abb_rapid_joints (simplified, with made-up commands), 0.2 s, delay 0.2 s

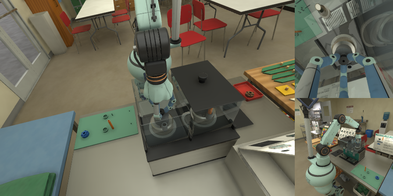R joints 8 28 83 1 61 -42, 538 -73 1008, 0 0 -100, 83 56 0, 21, tips 0 -19 146, 15 9 146, -17 9 146. Torso joints 269. Base. Camera 868 -132 1418, -71 5 -70, 21 97 -15
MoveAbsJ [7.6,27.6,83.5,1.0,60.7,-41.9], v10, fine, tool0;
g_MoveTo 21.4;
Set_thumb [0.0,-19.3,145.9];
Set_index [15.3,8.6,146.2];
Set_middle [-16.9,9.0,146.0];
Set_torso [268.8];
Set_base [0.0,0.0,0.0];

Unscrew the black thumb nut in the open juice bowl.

MoveAbsJ [7.8,27.4,83.6,1.4,60.7,-97.4], v10, fine, tool0;
g_MoveTo 6.7;
Set_thumb [0.0,-7.5,140.8];
Set_index [0.4,-0.3,137.7];
Set_middle [-0.7,1.5,137.8];
Set_base [-0.2,0.0,0.0];
